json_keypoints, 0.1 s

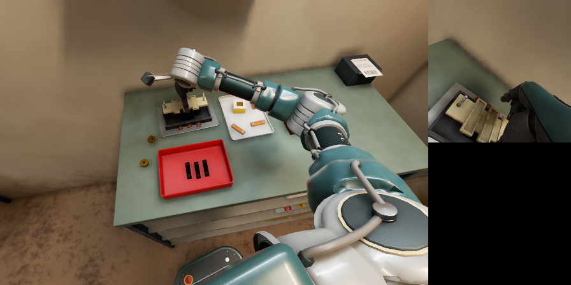R 621 -142 102, 0 1 -100, 99 -17 0, 62, tips 15 -6 125, 15 99 126, 6 44 74, -10 40 66, -21 39 59. Base. Head -24 57. Camera 117 -32 605, 49 -22 -84, -41 -91 0
{"arm": {"points": [620.7, -143.3, 222.4, 579.9, -135.2, 102.5, 661.1, -149.2, 102.3], "thumb": [15.3, -6.1, 124.8], "index": [14.6, 98.8, 125.8], "middle": [6.1, 43.7, 73.9], "ring": [-9.7, 40.3, 66.1], "little": [-21.1, 39.1, 59.3]}, "base": [0.0, 0.0, 0.000], "head": [-0.422, 1.001]}

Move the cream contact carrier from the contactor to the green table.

{"arm": {"points": [620.5, -143.0, 218.8, 580.3, -134.9, 99.0, 660.5, -148.9, 98.7], "thumb": [15.3, -4.1, 124.8], "index": [15.1, 98.5, 125.8], "middle": [6.1, 43.7, 73.3], "ring": [-9.8, 40.3, 65.4], "little": [-20.9, 39.0, 59.4]}}
